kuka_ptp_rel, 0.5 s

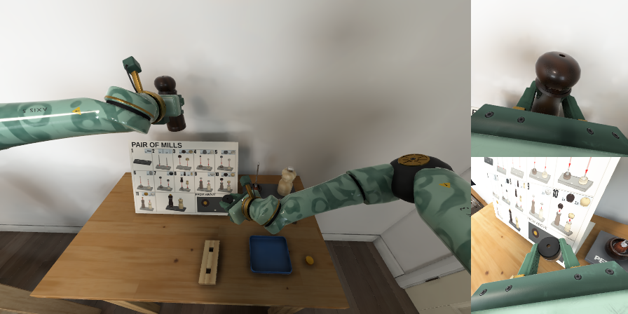R joints 88 23 -120 110 15 -50 -74, 484 30 115, 58 58 -58, 71 -71 1, 38. L joints 110 48 -98 117 48 -82 -70, 623 196 423, 96 0 -27, 0 -100 0, 45. Torso joints 336. Base. Camera 152 1 602, 76 1 -65, 1 -100 0

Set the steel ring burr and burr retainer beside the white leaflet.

R: PTP_REL {A1 -10.47, A2 -6.31, A3 -1.07, A4 -11.09, A5 -13.32, A6 9.18, A7 -2.10}
R: GRIP(28.5)
L: GRIP(29.7)
